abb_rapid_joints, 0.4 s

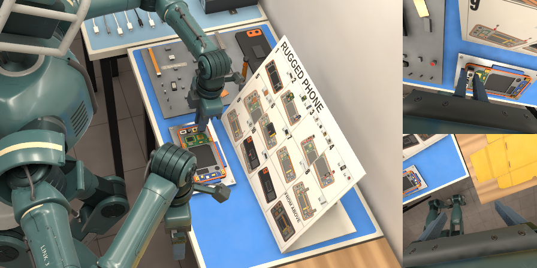R joints 104 81 -73 128 -68 113 -128, 300 -328 253, 0 0 -100, 0 -100 0, 110. L joints 76 29 -84 100 86 -92 80, 414 78 46, -14 -3 -99, 16 -99 0, 14. Torso joints 342. Base. Camera 233 -949 1360, 11 60 -79, 99 -14 2
T_ROB_R: MoveAbsJ [104.2,80.7,-73.0,127.6,-68.0,112.5,-128.3], vmax, fine, tool0;
T_ROB_R: g_MoveTo 110.0;
T_ROB_L: MoveAbsJ [75.9,28.6,-84.1,99.8,85.7,-92.5,79.7], vmax, fine, tool0;
T_ROB_L: g_MoveTo 14.4;
Set_torso [341.8];
Set_base [0.0,0.0,0.0];

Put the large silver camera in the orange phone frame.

T_ROB_L: MoveAbsJ [74.9,28.5,-84.6,99.3,84.6,-91.5,79.3], vmax, fine, tool0;
T_ROB_L: g_MoveTo 11.7;
